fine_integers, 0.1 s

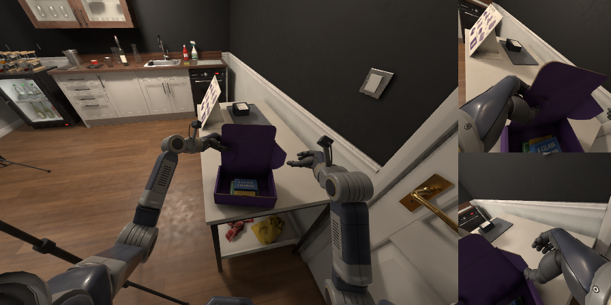R 550 -223 204, 62 52 -58, 63 -78 -1, 48, tips 14 15 124, 21 79 126, 4 78 125, -13 79 122, -27 81 109. L 633 28 182, -1 -87 -50, -100 1 2, 3, tips 14 -38 123, 20 -55 125, 4 -56 124, -12 -56 122, -27 -56 109. Base. Head 3 40. Camera 119 4 593, 76 4 -65, 5 -100 0
54982,-22299,20362,-24020,-8426,-12224,4843,1443,1511,12421,2069,7861,12553,412,7847,12526,-1298,7919,12205,-2725,8082,10931,63252,2767,18189,15806,-15740,8948,274,1427,-3791,12269,2014,-5547,12477,422,-5584,12420,-1244,-5627,12157,-2748,-5635,10910,0,0,0,507,7010

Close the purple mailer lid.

55637,-22350,20000,-23226,-9409,-11657,4828,1456,1554,12424,2070,7854,12555,418,7796,12521,-1295,7937,12207,-2755,8028,10916,63241,2782,18200,15832,-15724,8944,0,1896,-6961,10567,1959,-3513,11472,450,-4475,11837,-1190,-5413,12085,-2731,-5525,10891,-6,-6,-1,513,7007
